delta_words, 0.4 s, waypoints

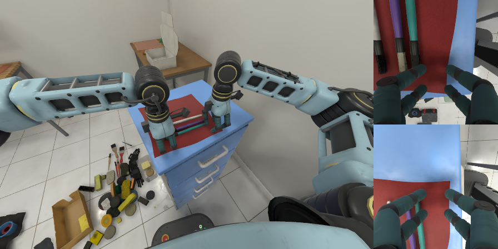R 107 369 323, 0 100 -1, 42 -1 -91, 28, tips 19 -22 131, 19 22 131, -19 22 132, -19 -22 131. L -75 367 235, 0 100 0, 42 0 -91, 28, tips 19 22 131, 19 -22 131, -19 -22 131, -19 22 131. Base. Head -15 49. Camera 1348, 0 75 66, 100 0 0

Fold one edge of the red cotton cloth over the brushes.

R left 1 down 17 away 1 tipaway 0 open 1t500500500i500500500m500500500r500500500 L left 1 down 18 tipaway 0 open 1t500500500i500500500m500500500r500500500 B500500500
